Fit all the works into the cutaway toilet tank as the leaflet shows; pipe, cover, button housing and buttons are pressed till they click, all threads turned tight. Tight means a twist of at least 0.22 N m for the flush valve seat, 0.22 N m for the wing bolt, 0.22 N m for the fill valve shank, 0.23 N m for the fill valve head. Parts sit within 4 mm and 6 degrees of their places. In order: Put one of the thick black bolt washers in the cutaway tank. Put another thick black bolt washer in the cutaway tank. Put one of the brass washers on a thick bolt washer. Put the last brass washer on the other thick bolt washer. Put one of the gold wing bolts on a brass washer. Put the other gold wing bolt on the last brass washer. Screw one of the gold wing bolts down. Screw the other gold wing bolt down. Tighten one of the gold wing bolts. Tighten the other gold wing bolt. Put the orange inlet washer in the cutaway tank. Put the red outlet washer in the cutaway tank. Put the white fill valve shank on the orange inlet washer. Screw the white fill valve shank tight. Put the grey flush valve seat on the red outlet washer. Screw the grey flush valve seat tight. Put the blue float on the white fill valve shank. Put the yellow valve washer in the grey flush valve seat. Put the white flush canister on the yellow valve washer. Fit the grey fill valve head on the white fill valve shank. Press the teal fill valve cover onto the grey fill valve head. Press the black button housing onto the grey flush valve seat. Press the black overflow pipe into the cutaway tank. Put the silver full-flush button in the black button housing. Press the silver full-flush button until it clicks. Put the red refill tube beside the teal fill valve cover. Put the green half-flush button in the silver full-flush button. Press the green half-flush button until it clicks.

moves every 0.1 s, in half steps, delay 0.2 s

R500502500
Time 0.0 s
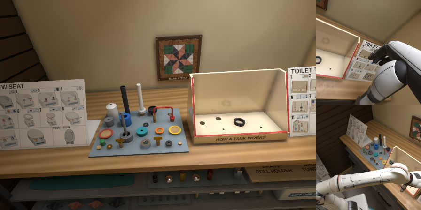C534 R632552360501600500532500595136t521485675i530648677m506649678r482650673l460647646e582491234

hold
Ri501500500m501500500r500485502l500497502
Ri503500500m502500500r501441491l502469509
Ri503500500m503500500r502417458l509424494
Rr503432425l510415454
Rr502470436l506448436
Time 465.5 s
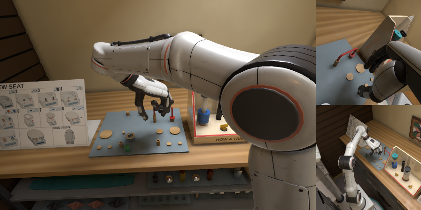C534 R485601383501600501590499543052t521530677i534603678m509603677r486557593l470556585e530529293

R417566495
R429560496
R448552498
R468536499
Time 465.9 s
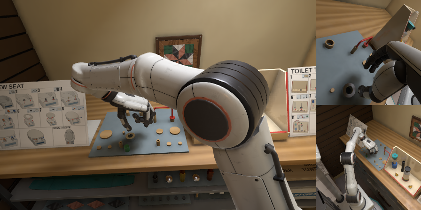C534 R467614382501600501590499543052t521530677i534603678m509603677r486557593l470556585e517536300

R486516499
hold
hold
hold
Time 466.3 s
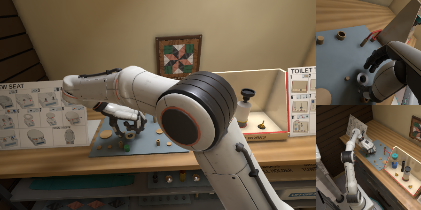C534 R460620382500600501590499544052t521530677i534603678m509603677r486557593l470556585e514538301

hold
R502516502
R502530502
R502530502
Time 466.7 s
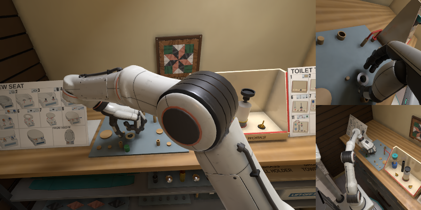C534 R460620382500600501590500544052t521530677i534603678m509603677r486557593l470556585e514538301

R500518500
R500510498
hold
hold
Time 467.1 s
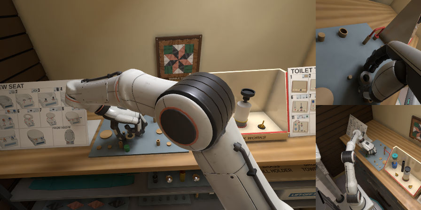C534 R460625383500600501590500544052t521530677i534603678m509603677r486557593l470556585e513539302

Rt500504500i500497500m500498500
Rt500506500i500495500m500496500
hold
Rt500505500i500495500m500496500
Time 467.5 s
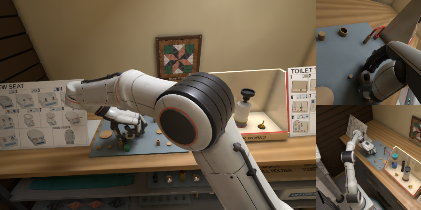C534 R460626382500600501590500544046t521533677i534600678m509601677r486557593l470556585e513539302

Rt500504500i500495500m500496500
Rt500504500i500495500m500496500
Rt500504500i500495500m500496500
Rt500499500i500499500m500501500
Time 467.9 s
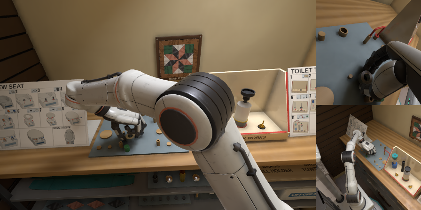C534 R460626382500600501590500544036t522538677i534594678m509596678r486557593l470556585e513539302

R502502500t500505499i499499500m500499500l500500499
Rt500510498i499497499m500497499r500500496l500500496
Rt501514496i499495498m500494498l501500496
Rt501512497i499494498r500500496l501501496
Rt501512497i499493498m499493498r500500496l501501496
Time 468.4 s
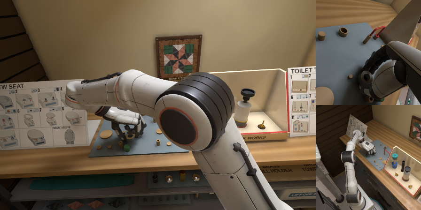C534 R460626382500600501590500544033t522540677i533594678m509596678r486557590l470556581e513539302

Rr500500496
Rr500501496l500501497
R502498500r500501496l500501497
R504486500
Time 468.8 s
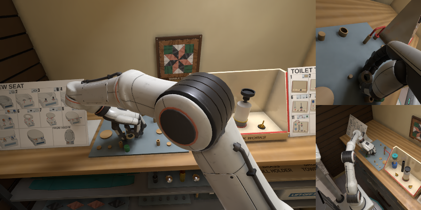C534 R460626382500600501590500544032t522540676i533593678m508595678r486557586l470557577e513539302

R510470497500498500500t500512497r499501496l500501497
R534460495500496500500
R559456491500494500500
R579452489500492500500r500502499l500501499
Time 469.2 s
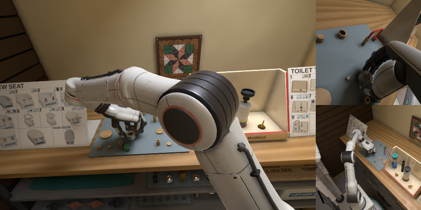C534 R463620382500600501589499545032t522540676i533593678m508595678r486558581l469559573e516536300

R589450487500490500500
R595450486500488500500
R595450486500488498500r499502499
R595450488500488498500
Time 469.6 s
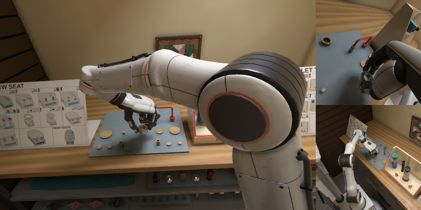C534 R481610379499600501586500552032t522540676i533593678m508595678r486560580l469560572e533527290

R597450488500486498500
R595452488500486498500
R596452490500486498500
R596452492500484498500
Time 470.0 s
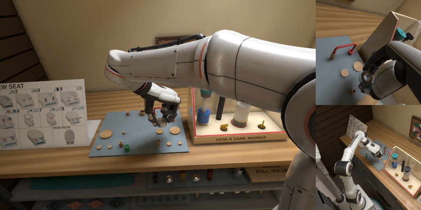C534 R502599377499600501580500560032t522540676i533593678m508595678r485561579l469560572e549523277

R596452490500484498500
R596452490500486498500
R596452490500486498500
R596456498502484498500
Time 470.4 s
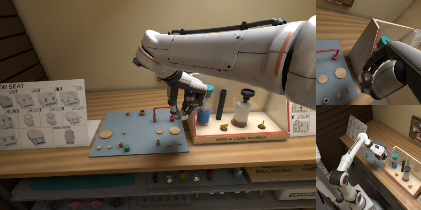C534 R523588375498600500572501569032t522540676i533593678m508595678r485561579l469560572e561523262

R597460508502484498500
R600466522500486498500
R597472530500486498500
R597476538502486498500
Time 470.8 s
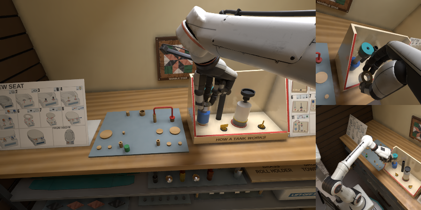C534 R544579376498600500563501578032t522540676i533593678m508595678r485561579l469560572e562525250

R598480542504488498500
R598484546504488498500
R596486546502488498500
R596488548502490498500
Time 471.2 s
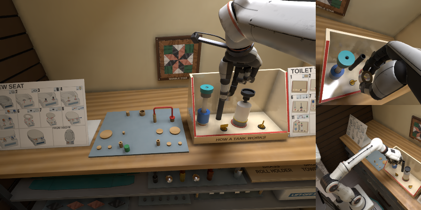C534 R565574384499600499555501584032t522540676i533593678m508595678r485561579l469560572e555524252

R592494549504492498500t499512497
R578502542504492498500
R557508531
R530508518502498498500
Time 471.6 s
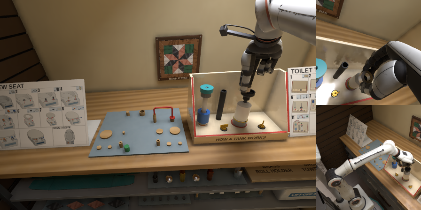C534 R584573394499600499548501588032t521540676i533593678m508595678r485561579l469560572e553523262

hold
hold
hold
R500502500
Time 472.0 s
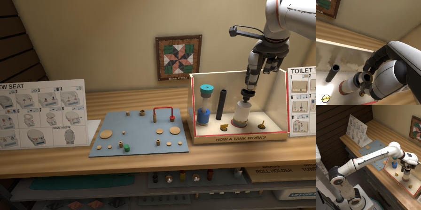C534 R588573396500600500547500588032t521540676i533593678m508595678r485561579l469560572e553522265

hold
R498504500500500496500
R496508500495500490500
R494512500493500487500
R492514503493500485500
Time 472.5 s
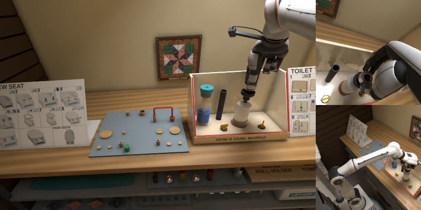C534 R588574396502600500547499588032t521540676i533593678m508595678r485561579l469560572e553522265

R494514502493500487500
R498510500
R500508500
R502508500
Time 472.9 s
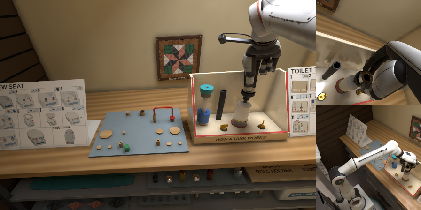C534 R587576396512599494547499588032t521540676i533593678m508595678r485561579l469560572e554522266

R500510500
R500508500
R500510498
R500514498
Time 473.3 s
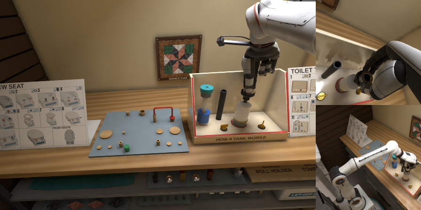C534 R587577396512599494547499588032t520540676i533593678m508595678r485561579l469560572e554522266

R500500500
hold
hold
Rt501511498
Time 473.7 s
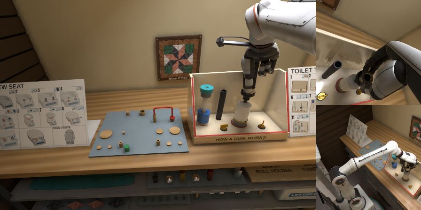C534 R587577396512599494547500588032t520540676i533593678m508595678r485561579l469560572e554522267

hold
hold
R500504498
R500508498
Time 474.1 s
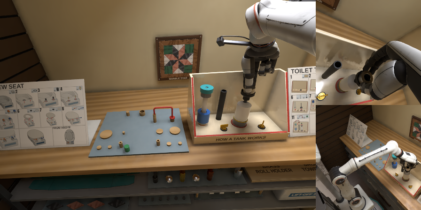C534 R587577396512599494547500588032t520540676i533593678m508595678r485561579l469560572e554522266

R502512498
R502514498
R500502500
R500500498
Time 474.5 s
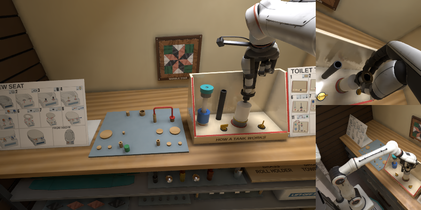C534 R587577396512599495547499588032t521540676i533593678m508595677r485561579l469560572e554522266

hold
hold
hold
hold
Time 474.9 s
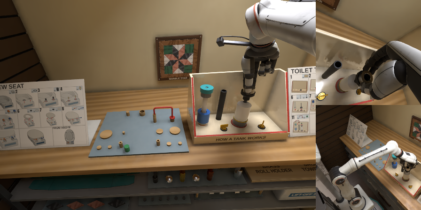C534 R587577396512599494547499588032t521540677i533593678m508595678r485561579l469560572e554522266

R502498498
R502494498
R502490498
R500490498
hold
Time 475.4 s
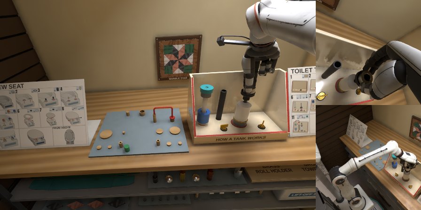C534 R587576396512599494547499588032t521540677i533593678m508595678r485561579l469560572e554522266

hold
hold
R500504500
R500506500
R500508500
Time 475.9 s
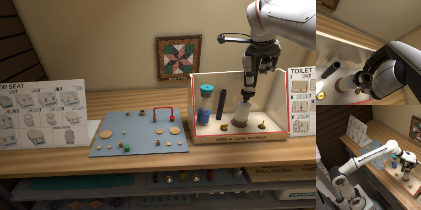C534 R587575396512599494547499588032t521540677i533593678m508595678r485561579l469560572e554522266

R500508498
R502508498
R502508500
R500508500
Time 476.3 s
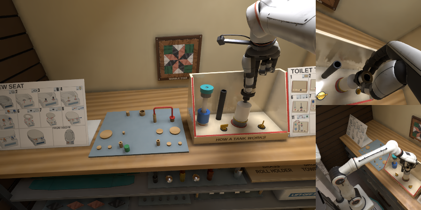C534 R587577396512599494547500588032t521540677i533593678m508595678r485561579l469560572e554522266

R500510500
R500512500
R500500500
hold
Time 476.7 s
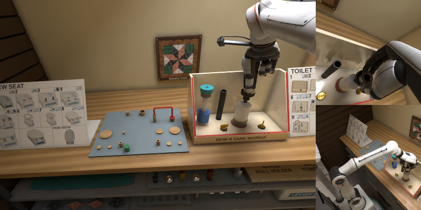C534 R587577396512599494547499588032t521540676i533593678m508595678r485561579l469560572e554522266

hold
hold
hold
hold
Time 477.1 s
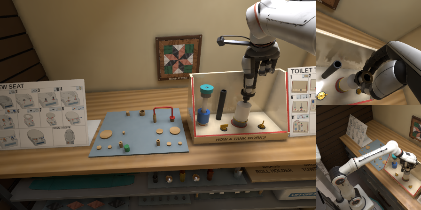C534 R587577396512599494547500588032t521540677i533593678m508595678r485561579l469560572e554522266

R500504498
R500506498
R500510500
Rt502512497m500493497
hold
R502510498
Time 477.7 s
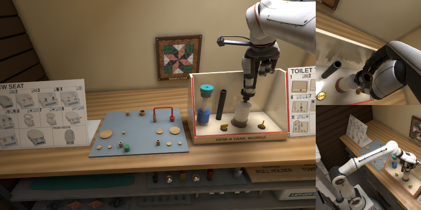C534 R587577396512599495547499588032t521540676i533593678m508595678r485561579l469560572e554522266

R500508498
R500506500
R502506498
R500504498
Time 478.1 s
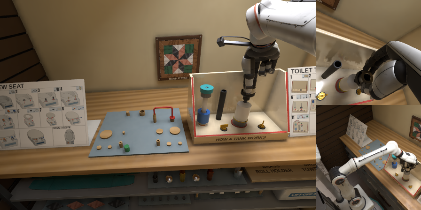C534 R587577396512599495547499588032t521540676i533593678m508595677r485561579l469560572e554522266

R498502498
R498504498
R498502500
R498502504
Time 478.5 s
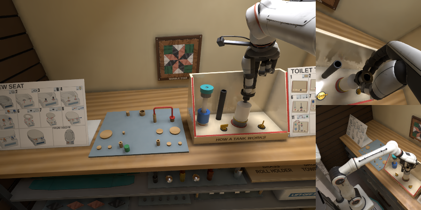C534 R587577396512599494547499588032t522540676i533593678m508595677r485561579l469560572e554522266

R500504504
R502506500
R502506498t500512497i499494499
R500508500
